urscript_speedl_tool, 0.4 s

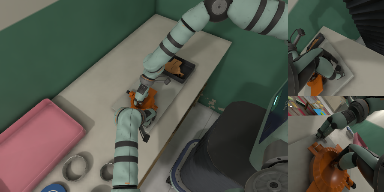R -31 649 379, -6 100 2, -60 -2 -80, 0, tips 10 36 104, 17 38 104, 3 42 104. L 8 653 285, 3 100 -2, -63 0 -78, 18, tips 12 -18 105, 13 -61 105, 5 -37 62. Base. Camera 678, -2 84 54, 100 3 0

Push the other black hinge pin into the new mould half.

speedl(in_tool([0.000, 0.000, 0.000, 0.00, 0.00, 0.00]), a=5) # right
rq_move(255) # right
set_thumb([0.000, 0.000, 0.000]) # right
set_index([0.000, 0.000, 0.000]) # right
set_middle([0.000, 0.000, 0.000]) # right
speedl(in_tool([0.000, 0.000, 0.000, 0.00, 0.00, 0.00]), a=5) # left
rq_move(227) # left
set_thumb([0.000, -0.018, 0.000]) # left
set_index([-0.001, 0.017, 0.001]) # left
set_middle([0.000, 0.000, 0.000]) # left
set_base([0.000, 0.000, 0.000])
